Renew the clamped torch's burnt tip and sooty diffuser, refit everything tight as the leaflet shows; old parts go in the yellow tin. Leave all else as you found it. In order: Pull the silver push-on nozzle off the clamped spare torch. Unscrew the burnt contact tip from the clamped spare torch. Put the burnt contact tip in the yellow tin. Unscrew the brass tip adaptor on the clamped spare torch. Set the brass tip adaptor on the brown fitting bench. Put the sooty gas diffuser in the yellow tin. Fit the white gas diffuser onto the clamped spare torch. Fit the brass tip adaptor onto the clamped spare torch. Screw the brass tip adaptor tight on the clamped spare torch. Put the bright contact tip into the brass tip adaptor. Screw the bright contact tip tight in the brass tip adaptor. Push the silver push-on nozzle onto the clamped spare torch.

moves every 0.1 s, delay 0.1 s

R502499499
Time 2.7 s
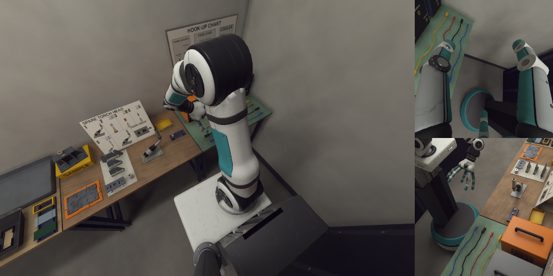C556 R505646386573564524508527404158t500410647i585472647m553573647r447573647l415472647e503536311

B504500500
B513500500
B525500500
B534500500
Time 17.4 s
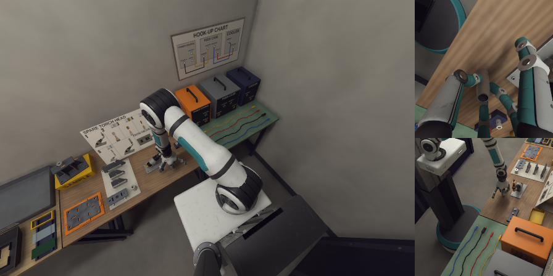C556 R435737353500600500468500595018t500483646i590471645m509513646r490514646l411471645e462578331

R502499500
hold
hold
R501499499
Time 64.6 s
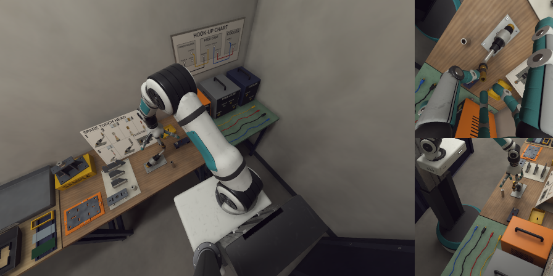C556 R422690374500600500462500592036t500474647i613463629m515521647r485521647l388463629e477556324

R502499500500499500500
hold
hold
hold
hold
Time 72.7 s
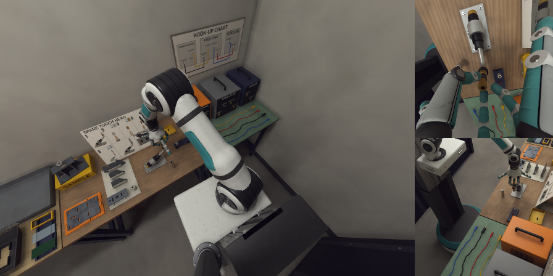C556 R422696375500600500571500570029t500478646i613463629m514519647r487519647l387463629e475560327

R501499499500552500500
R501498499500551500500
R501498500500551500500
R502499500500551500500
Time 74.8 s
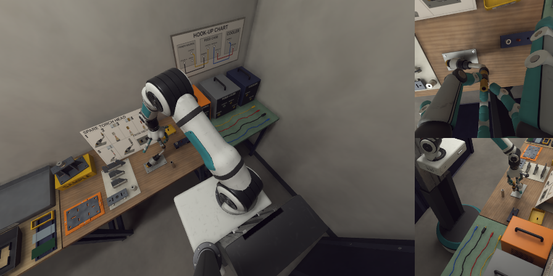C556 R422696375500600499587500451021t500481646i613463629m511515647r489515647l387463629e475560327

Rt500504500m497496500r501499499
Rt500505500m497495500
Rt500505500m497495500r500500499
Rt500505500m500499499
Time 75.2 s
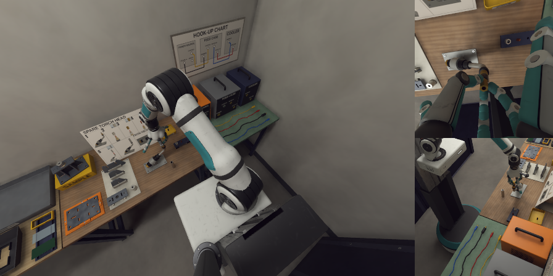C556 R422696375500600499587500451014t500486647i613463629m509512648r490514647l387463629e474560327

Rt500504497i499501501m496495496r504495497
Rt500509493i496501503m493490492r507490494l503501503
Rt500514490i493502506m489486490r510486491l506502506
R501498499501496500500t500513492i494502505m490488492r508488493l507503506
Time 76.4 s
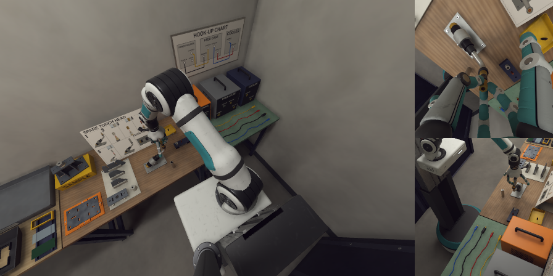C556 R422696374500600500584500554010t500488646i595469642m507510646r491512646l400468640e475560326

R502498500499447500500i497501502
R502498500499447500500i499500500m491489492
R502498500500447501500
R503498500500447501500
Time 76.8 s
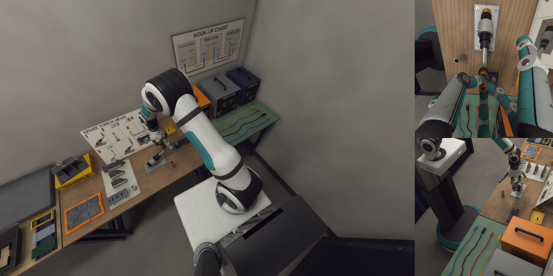C556 R422696374500600500511500599010t500488646i592470644m507510646r491512646l400468640e475560327

R503498500500447500500i498501501m492489492
R502498501500447500500
R502498501500447500500
R502498501500447501500
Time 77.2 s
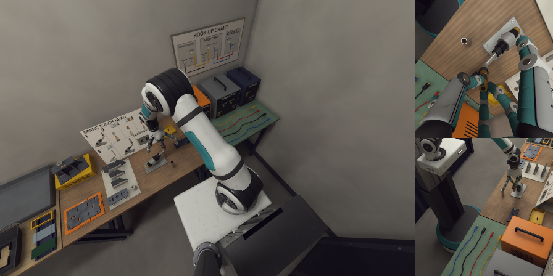C556 R422696374500600499437501578010t500487646i591470645m507510646r492512646l400468640e475560327

R502498501500447501500
R502498502501447500500
R501498502501447500500
R501498501500447501500
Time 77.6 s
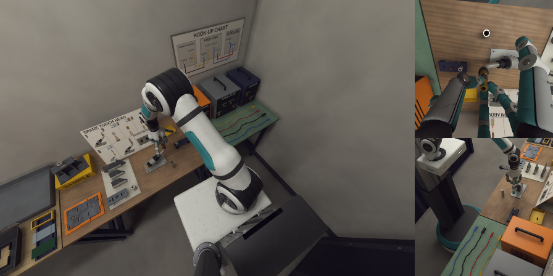C556 R422696374500600500400500509010t500487646i590471645m508509646r492512646l400468640e475560327

R501498502500447501500
R501498502501447500500
R500498501501447500500i499500500m490490492r506489493
R500498501500447501500
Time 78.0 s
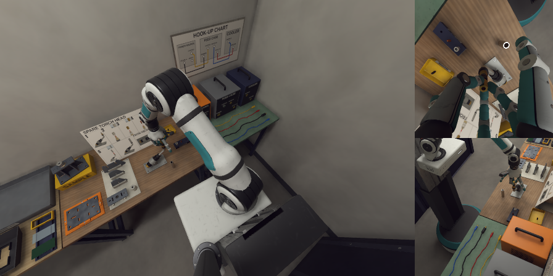C556 R422696374501600500423500436010t500488646i590471645m508510646r492512646l400468640e474560327

R500498501500447501500
R500498501501447501500
R500498501501447501500
R500498501500447501500
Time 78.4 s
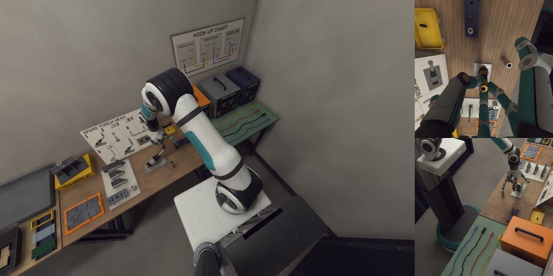C556 R422696374500600500482500402010t500488646i589471645m507510646r491512646l400468640e474560327

R499498501500449501500
R500498500500457501500
R500498500501468500500
R500498500501483500500
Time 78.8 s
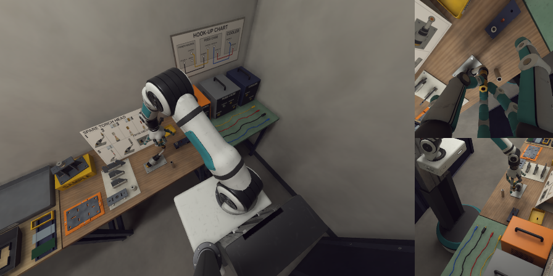C556 R422696374500600499549499413010t500488646i589471645m507510646r491512646l400468640e474560327

Rm492488492
R500498499
hold
Rt500511494m494491494r505491495
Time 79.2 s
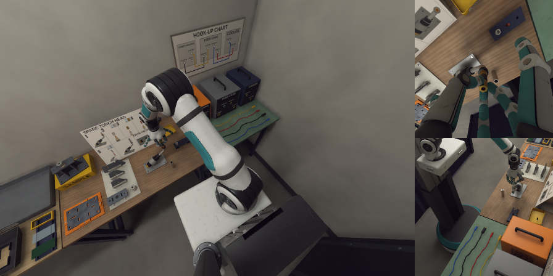C556 R422696374501600500557500418010t500488646i589471645m507510646r491512646l400468640e474560327

Rt500504498m498497498r502497498
Rt500499500m500501500r499500500
Rr499501500
R500498500500503501500m500501500
R501498500500513501500t500500499
R501499500500525500500t500497500m501502499r498502500
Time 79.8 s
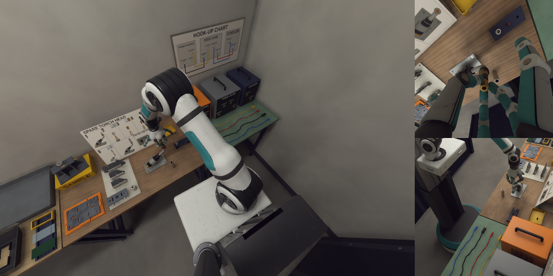C556 R422696375500600500554500416015t500486646i589471645m509512648r490514646l400468640e475559327

R501499499500538500500t500495499m501503498r497503499
R501499499500547500500t500497500
R502499500500552500500r499501500
R502499500500553500500t500500501i507498497m501502501r501500501l496499497
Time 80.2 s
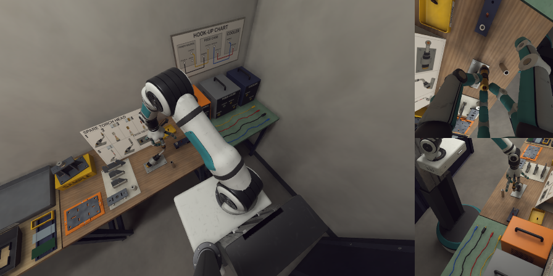C556 R422696374500600500497500400021t500482645i589471645m510515646r488516645l400468640e475559327

R502499500500553500500t500499501i515495491l493498495
R501499499500553500500t500498501i515495491m501501501
R501499499500553500500i513496491m501500500l493497494
R501499499500553500500i510497492l494498495
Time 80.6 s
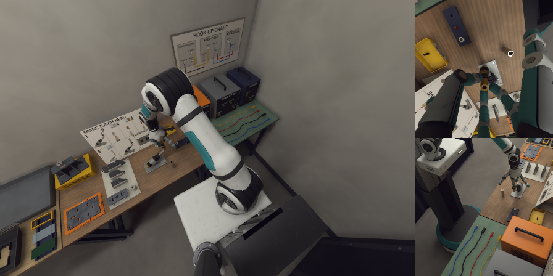C556 R422696374500600500426500432023t500481647i604466637m511516647r489516646l394466636e475559327

R502499500500552500500i507498494l494498495
R502499500500552500500l496499496
R502499500500553500500
R501499499500553500500i501500499l497499497
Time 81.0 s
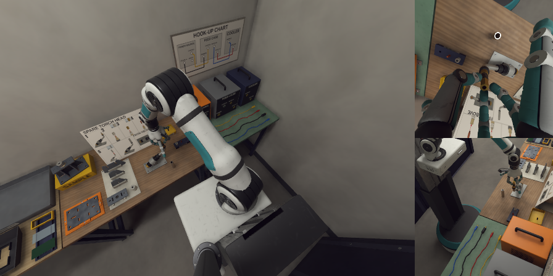C556 R422696375500600500400500504023t500480647i612464630m512516646r489516646l390464631e475559327

R501499499500553500500
R501499500500553500500
R502499500500553501500
R502499500500553501500l498499498
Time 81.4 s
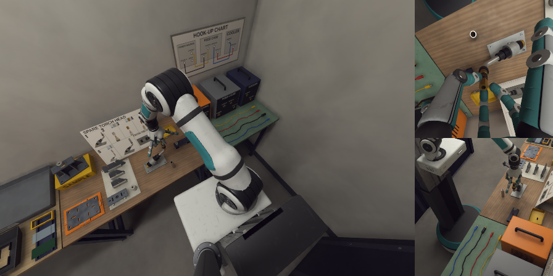C556 R422696375500600500433500574023t500480647i612464630m512516646r489516646l388464630e475560327

R502499499500553500500
R501499499500552500500
R501499500500552500500
R501498500500553500500
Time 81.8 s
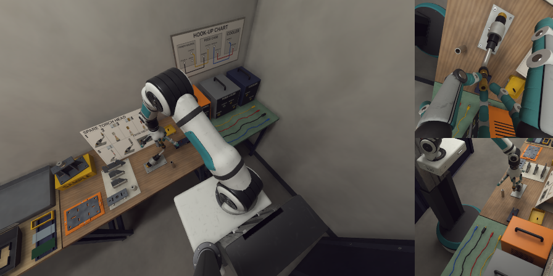C556 R422696374500600500505500600023t500480647i613464629m512516646r489516646l387463629e475559327

R502499500500553500500
R502499499500553500500
R502499499500553500500l501500500
R501499499500553500500
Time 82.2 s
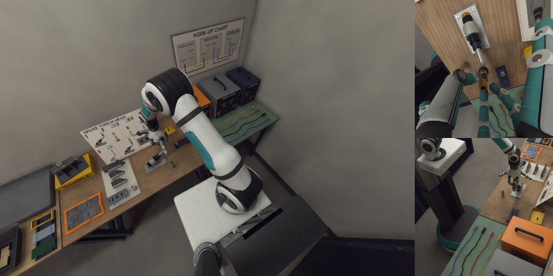C556 R422696374500600500575500566023t500480647i613464629m512516646r489516646l387463629e475560327

R501499500500552500500l500500499
R502499500500552500500l498500498
R502499500500553500500l498500498
R501498499501546500500
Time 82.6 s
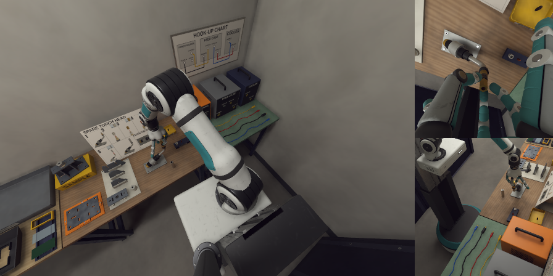C556 R422696375500600499599500483023t500480647i613464629m512516646r489516646l391465633e475560327

R501498499501535500500l498499498
R501499499500521500500l495498496
hold
hold
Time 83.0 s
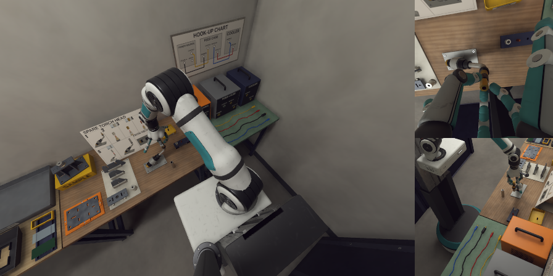C556 R422696374500600500587500451023t500480647i613464629m512516646r489516646l390464632e475559327

hold
Rt500503500m499498500r501498500
Rt500505500m497496500r503496500
Rt500505500
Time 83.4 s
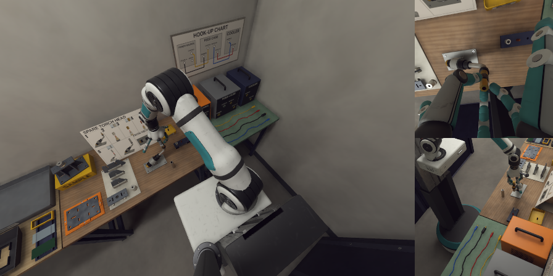C556 R422696374500600500587500451021t500482647i613464629m511515647r489515647l387463629e475560327

Rt500505500m497496500r503496500
Rt500505500m500499500r503496500
Rt500501499m499499499r501499499
Rt500507496i498501502m495494496r504494496l502501502
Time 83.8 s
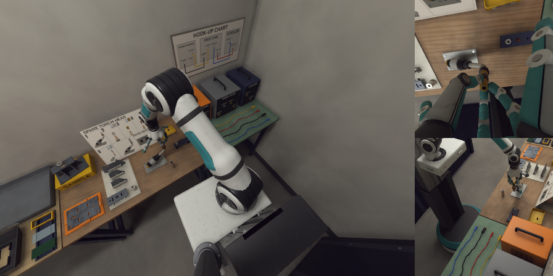C556 R422696374500600500587500451014t500486648i613464629m510513647r491512648l387463629e475559327

Rt500511492i494502505m492490493r507491493l506502505
R502499500500497500500m493491494r506491494
R502498500500487500500t500511494i494502505r506491494l506502505
R502498500500474501500i494502505m494491495l506502505
R501498500500460501500t500512494i494502505m494490494r508492494l506502505
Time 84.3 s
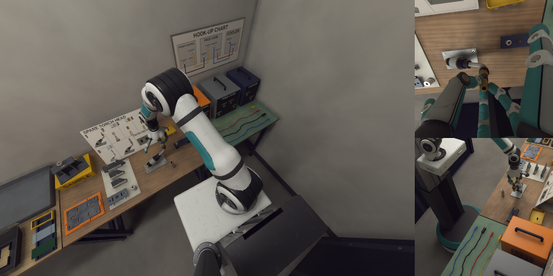C556 R422696374500600500593499464012t500487646i606466635m508512646r491511646l394466635e475559327

R501498500500451500500t500513492i494502504m493488493r510490493l506502504
R501498500500447500500t500515491i493502504m493487492r511489492l506502504
R502498500500447501500i494502504l507502504
R502498500500447501500i493502504l507502504
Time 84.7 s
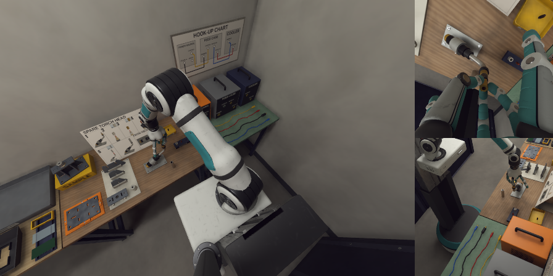C556 R422696374501600500597500525011t500488646i599468640m508512646r491511647l400468640e475560327

R501498500500447501500i494502503l506502504
R501498501500447500500i496501502r510490492l506502503
R501498501500447500500i497501501l504501502
R501498500500447501500i497501501l502501501
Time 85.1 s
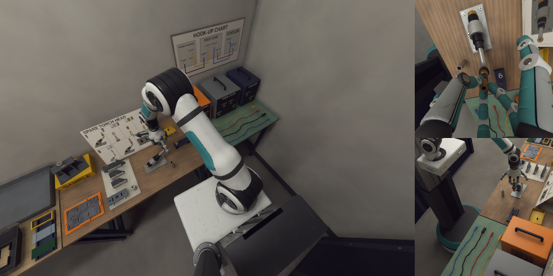C556 R422696374500600499550500587011t500487646i592470644m508512646r491510646l408470644e475560327

R501498501500447501500l501501500
R501498501501447501500
R501498500501447500500
R501498500500447500500
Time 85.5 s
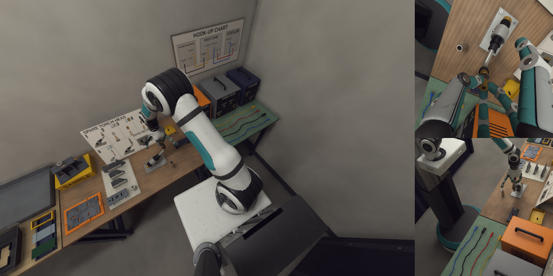C556 R422696374500600500473500596011t500487646i589471645m508511646r492510646l411471645e475559327

R501498501500447500500
R501498500500447501500t500516490r510491492
R501498500500447501500
R501498500500447500500
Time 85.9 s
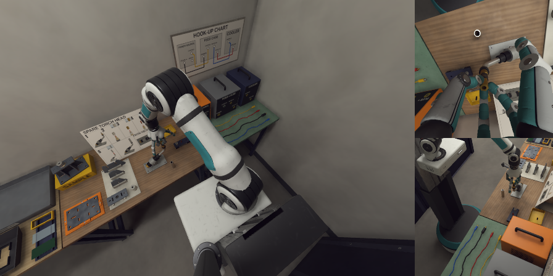C556 R422696374500600500408500540010t500487646i589471645m508511646r492510646l411471645e475559327

R501498500500447500500
R501498500500447501500
R501498500500447501500
R501498499501447500500
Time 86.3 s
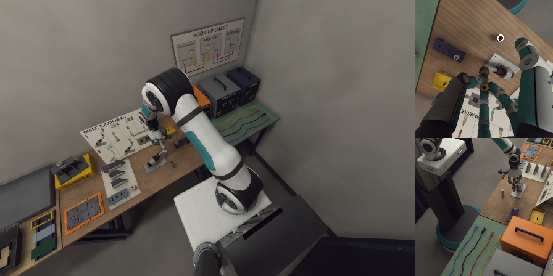C556 R422696375500600499407500463010t500487646i589471645m509511646r493511646l411471645e475559327

R501498499501447500500
R501498499500447500500
R502498500500447500500
R502498500500447501500
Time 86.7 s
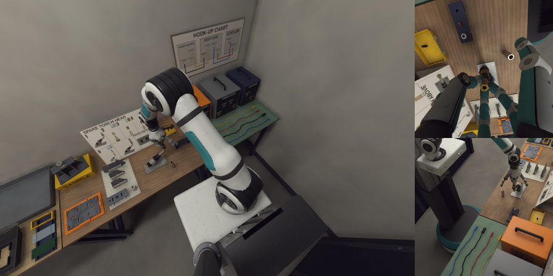C556 R422696374500600500462500408010t500488646i589471645m509511646r493511646l411471645e475559326

R502498500500448501500
R502498500500449500500
R502498500500456500500
R502498500500467500500
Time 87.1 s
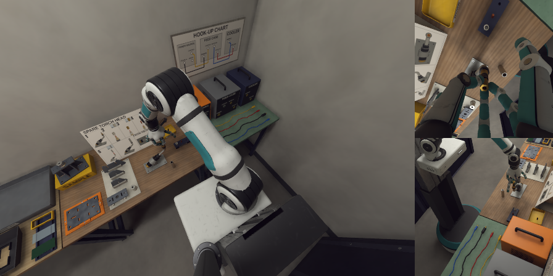C556 R422696374500600500536500407011t500488646i589471645m509512647r493511646l411471645e475559327

R502498500500482500500
R502498500500493500500
hold
hold
